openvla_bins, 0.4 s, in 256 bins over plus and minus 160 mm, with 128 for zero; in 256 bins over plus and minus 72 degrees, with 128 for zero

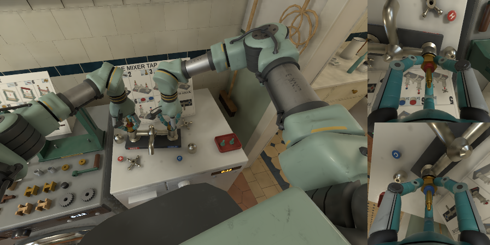R -53 8 674, 0 66 75, -25 -73 64, 26, tips 0 -21 147, 19 10 147, -18 11 147. L -233 13 668, 0 66 75, -76 49 -43, 26, tips 0 21 147, 17 -11 146, -19 -10 147. Base. Head -22 49. Camera 1483, 0 -66 -75

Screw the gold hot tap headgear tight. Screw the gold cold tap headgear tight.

128 128 128 128 186 195 18 128 131 127 124 126 126 132 125 127 128 129 128 128 187 195 18 128 125 126 124 131 126 133 130 125 128 128 128 128 128
